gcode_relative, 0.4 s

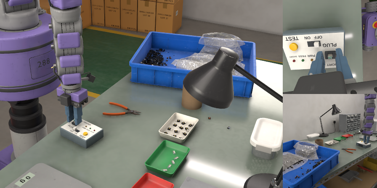R 397 -104 60, 0 -1 -100, -100 -5 0, 24. Base. Camera 1186 -918 798, -46 74 -49, 84 54 2

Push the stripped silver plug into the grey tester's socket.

G91 G1 X-0.3 Y-0.4 Z-0.5 A-0.1 B0.1 C-5.9 S24.4
